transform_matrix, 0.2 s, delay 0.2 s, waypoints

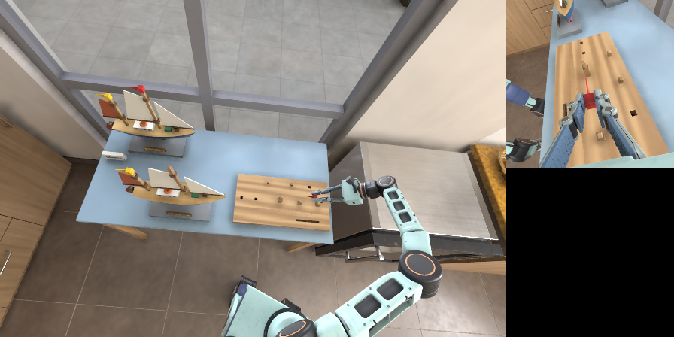R 553 43 112, -30 70 -65, 92 39 0, 18. Base. Camera 102 232 1076, 41 12 -91, 45 -89 8
matrix: -0.246 0.923 -0.297 0.553 0.598 0.386 0.703 0.043 0.763 -0.004 -0.646 0.112; gripper: 0.018
base: 0.000 0.000 0.000

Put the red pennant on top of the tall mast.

matrix: -0.245 0.923 -0.298 0.539 0.594 0.386 0.706 0.081 0.766 -0.004 -0.642 0.143; gripper: 0.000
